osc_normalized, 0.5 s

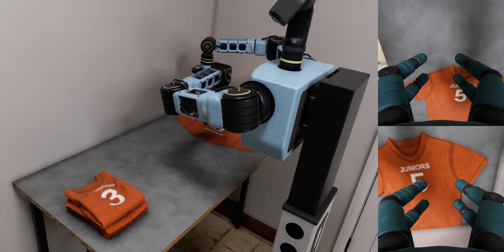R 554 -326 191, 0 0 -100, 99 -13 0, 41, tips 18 -29 131, 19 29 131, -19 29 131, -19 -29 131. L 363 -137 151, 0 0 -100, 100 1 0, 41, tips 19 29 131, 19 -29 131, -19 -29 131, -19 29 131. Base. Camera -264 921 747, 52 -73 -45, -79 -61 8

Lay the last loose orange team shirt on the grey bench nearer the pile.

[-0.001, 0.000, -0.001, -0.005, -0.001, 0.000, 0.26, 0.000, 0.000, 0.000, 0.000, 0.000, 0.000, 0.000, 0.000, 0.000, 0.000, 0.000, 0.000, 0.000, 0.000, 0.000, 0.000, 0.000, 0.000, 0.25, 0.000, 0.000, 0.000, 0.000, 0.000, 0.000, 0.000, 0.000, 0.000, 0.000, 0.000, 0.000, 0.053, -0.516, 0.002]
